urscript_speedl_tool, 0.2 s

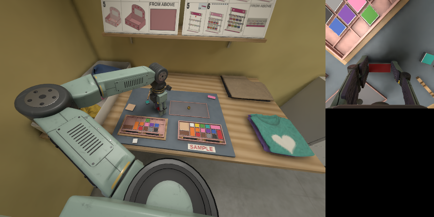R -22 506 428, 0 100 0, -64 0 77, 51. Base. Camera 1344, 0 76 65, 100 0 0

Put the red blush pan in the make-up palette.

speedl(in_tool([-0.001, 0.000, -0.050, 0.00, 0.00, 0.00]), a=5)
rq_move(166)
set_base([0.000, 0.000, 0.00])
